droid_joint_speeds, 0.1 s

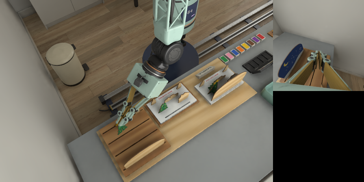R joints 44 47 118 48 -36 -16, 552 -710 179, 12 -72 -68, -98 -17 1, 2. Torso joints 149. Camera 895 -783 965, -47 21 -86, 54 84 -8

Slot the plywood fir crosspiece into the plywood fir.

[0.17, -0.16, 0.30, -1.18, 0.05, 0.45, 1.00, 0.000]
